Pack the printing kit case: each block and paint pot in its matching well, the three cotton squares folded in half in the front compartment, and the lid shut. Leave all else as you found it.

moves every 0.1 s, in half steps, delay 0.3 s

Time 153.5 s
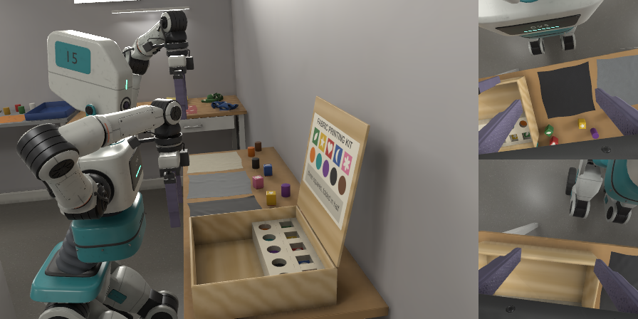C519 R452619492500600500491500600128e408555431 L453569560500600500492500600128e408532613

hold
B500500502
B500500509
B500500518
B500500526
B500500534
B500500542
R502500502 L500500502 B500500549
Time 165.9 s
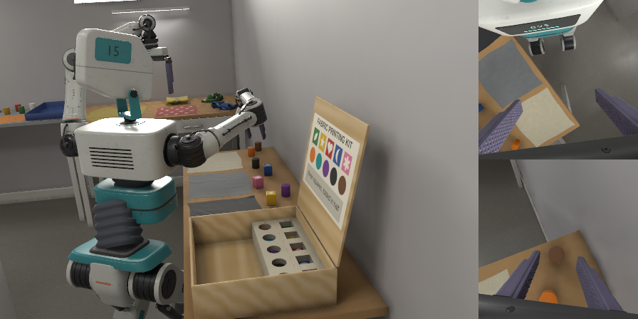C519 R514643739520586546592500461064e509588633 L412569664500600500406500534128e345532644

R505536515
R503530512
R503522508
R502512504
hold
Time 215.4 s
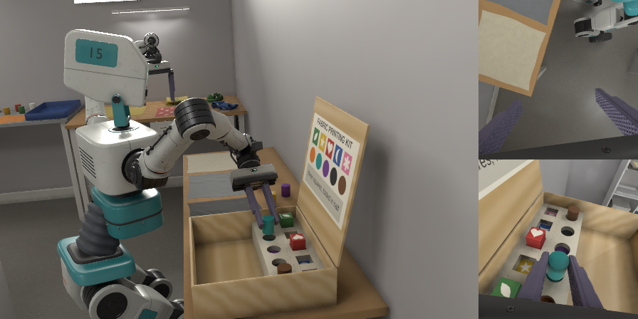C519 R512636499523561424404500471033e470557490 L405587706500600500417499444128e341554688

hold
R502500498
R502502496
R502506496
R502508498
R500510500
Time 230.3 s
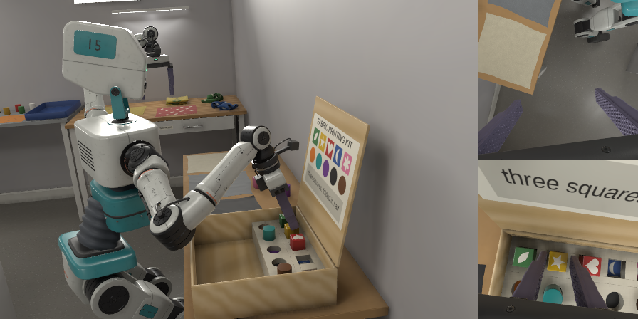C519 R528635502534594504512500401040e454613462 L405578706499600500417499444128e341548688

R500478500e492466497 L500476500e494468503
hold
hold
hold
L500498500
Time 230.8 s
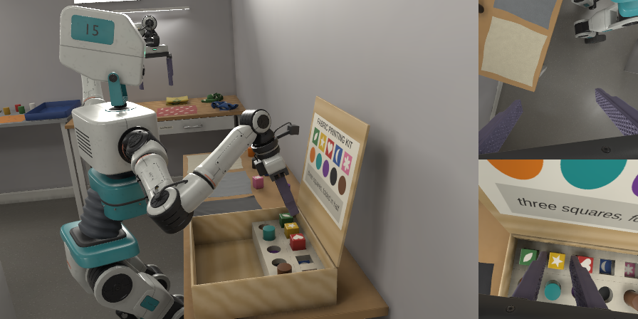C519 R529626503534594504512500401040e454602462 L405569706500600500417500444128e341537688

hold
R499498506
R500498518e512504505
R499498532500498498503e517504508
R498496544e521496508
R496496556500498498504e525486509
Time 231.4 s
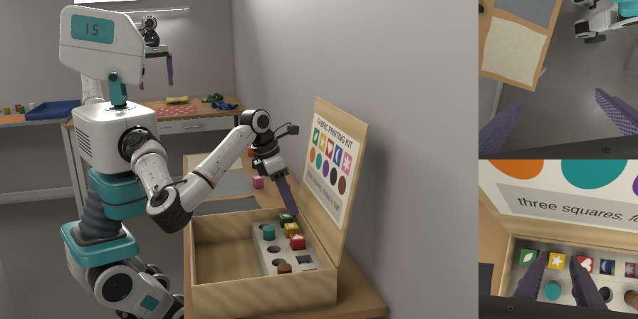C519 R528626503534594504512500401040e454602462 L405569706500600500417500444128e341537688

R499496568500496498500e527476507
R498498576502496498500
R498498582502496498500
R499498584500496496505
R499498584500496496500
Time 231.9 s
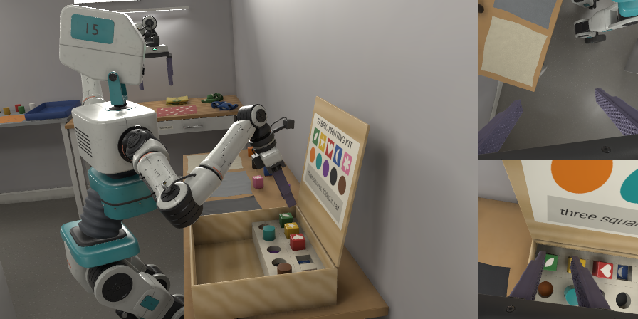C519 R528625516536593505514500401044e461599464 L405569706499600500417499444128e341537688

R499500584502496496500
R499500586502496496500
R499502586502496496500
R499504584502496498500e544444547
R502506583502496498500
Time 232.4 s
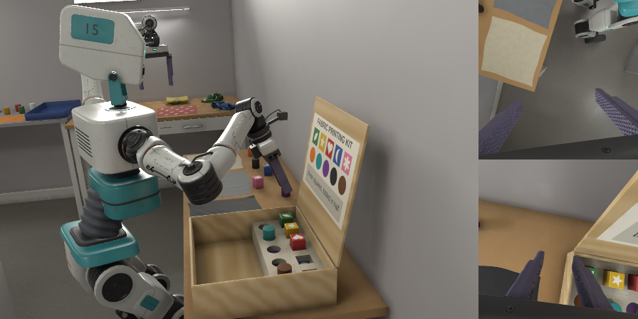C519 R528625542539592507518500402049e476585473 L405569706499600500417500444128e341537688

R501504585502496496500
R499508586502494496500e536446562
R499510584e532446566
R502510583502496498500e527446571
R504514583502494496500e523450575
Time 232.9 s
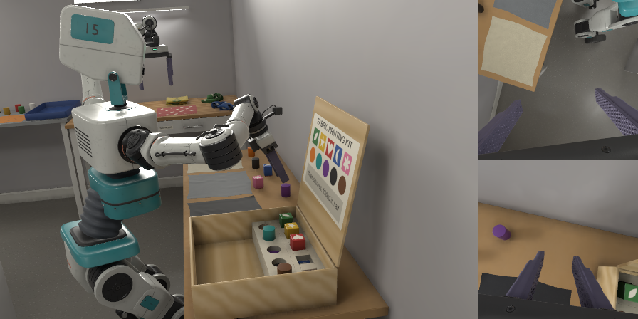C519 R528626563541591508521500402049e485573484 L405569706499600500417500444128e341536688

R504516583502494496500
R504520581502494496500
R508528577502494496500
R515542566502494496500
R519554548502494496500
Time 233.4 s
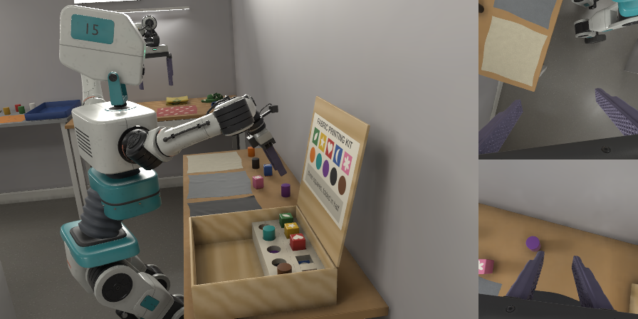C519 R528630587543590511525500403049e493558505 L405569706499600500417500444128e341537688

R520564524
R517566508
R514558503e508512523
R510548503
R506534501
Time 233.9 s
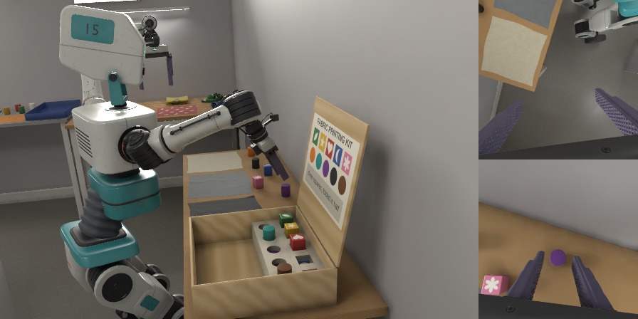C519 R532642602545588514529500404049e498559522 L405569706499600500417500444128e341537688

R504524498
R504510500
hold
R500500500
R498500498500500500494
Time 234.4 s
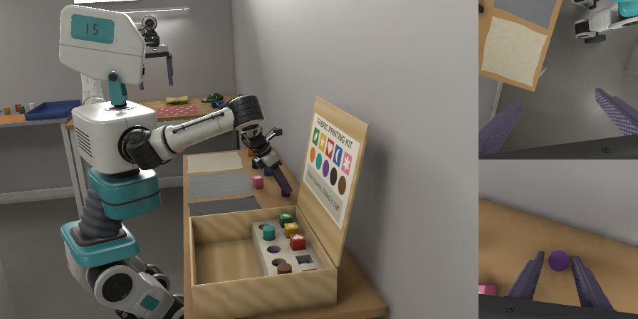C519 R535654603545588514529500404049e500563525 L405569706500600500417500444128e341537688

hold
hold
hold
R502500500500500500494
R500500500500500500494
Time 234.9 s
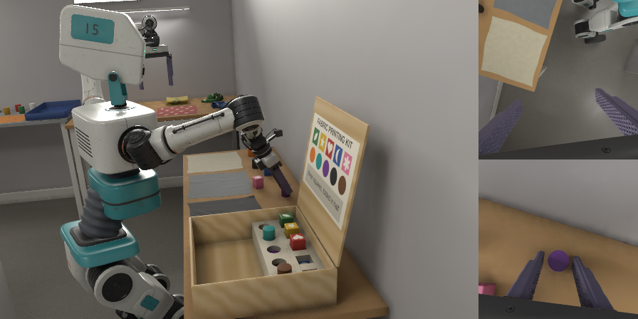C519 R535655602545588514529500404049e500563525 L405569706499600500417499444128e341537688

R500500500500500500494
R500500500500500500494
R500500500500500500494
hold
hold
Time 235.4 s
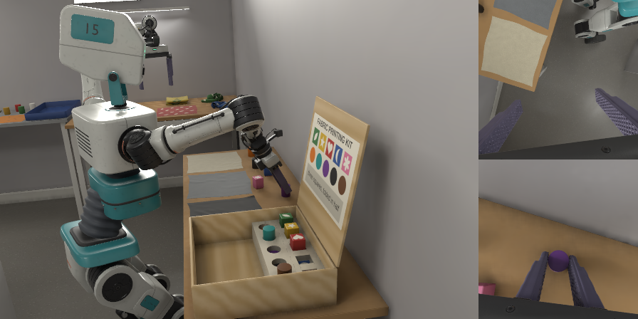C519 R535655602545588514529500404035e500563525 L405569706499600500417499444128e341537688

R500500502500500500494
hold
R500500500
hold
R500496500
R500484500
R498470498
R497458494
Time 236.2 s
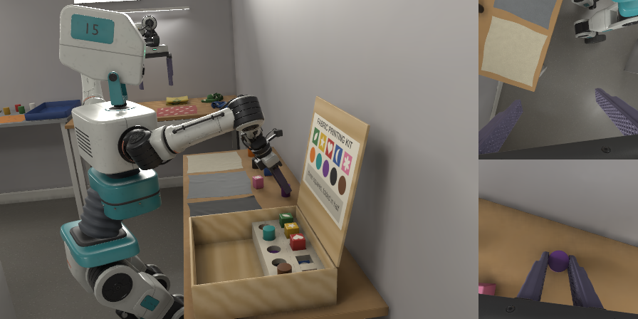C519 R535655603545588514529500404033e500563525 L405569706499600500417499444128e341536688

R495448487
R492442475498502500500
R488442461498504500500
R484446444500506500500e480492438
R483454432500506500500
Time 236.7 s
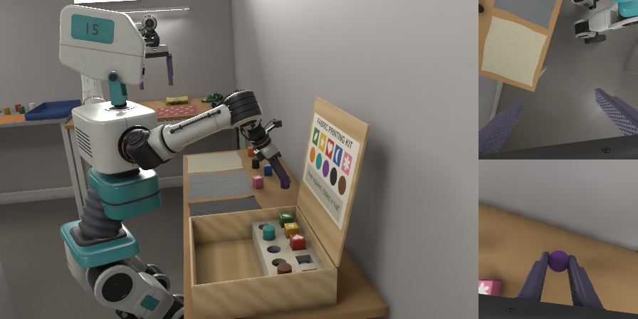C519 R534644600545588514529500404033e498559522 L405569706499600500417499444128e341536688

R483462426500504500500
R484466424498504500500
R482470422498506502500
R482476420
R482480418498504500500
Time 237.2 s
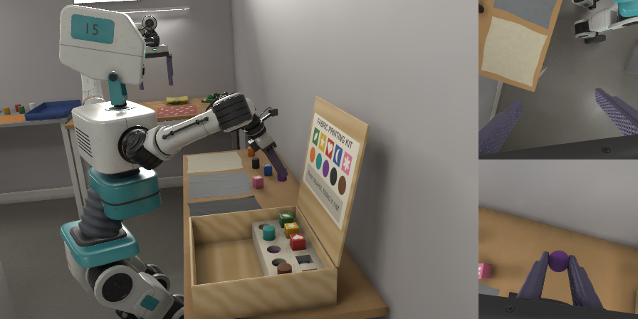C519 R529630581546588512525500403033e490558499 L405569706499600500417499444128e341537688

R484482418498504500500
R484486418498506500500
R484488416498506500500
R485492414
R487496414498504502500
